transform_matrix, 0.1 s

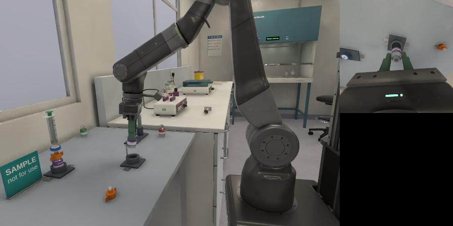R 496 -69 111, 9 2 -100, -20 98 0, 30. Camera 214 603 355, 20 -95 -23, -98 -20 -4
matrix: -0.975 -0.205 0.090 0.496 -0.204 0.979 0.015 -0.069 -0.092 -0.004 -0.996 0.111; gripper: 0.030

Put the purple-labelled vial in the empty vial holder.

matrix: -0.971 -0.204 0.125 0.493 -0.203 0.979 0.024 -0.069 -0.127 -0.002 -0.992 0.080; gripper: 0.000
